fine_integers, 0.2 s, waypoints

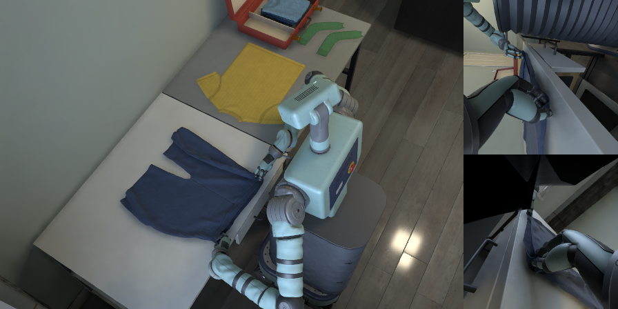R 273 13 155, 12 38 -91, 28 87 40, 0, tips 14 37 104, 19 45 106, 2 41 103. L 274 352 146, 60 -6 -80, 0 100 -7, 11, tips 13 -28 105, 18 -51 105, 3 -52 105. Base. Camera -220 842 1955, 31 -41 -86, -85 -53 -6
27325,1327,15488,4737,29754,6281,0,1369,3656,10401,1888,4492,10634,187,4051,10330,27360,35193,14624,-282,25026,-865,1084,1267,-2805,10459,1785,-5113,10506,322,-5187,10505,0,0,0

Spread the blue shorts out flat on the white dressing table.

27311,1329,15488,4720,29764,6283,0,1759,6707,8570,1513,1929,9263,373,3373,9969,27403,35974,14670,-290,25020,-851,2239,1295,-2316,10412,1785,-5813,10506,422,-5887,10405,3,-1,-2
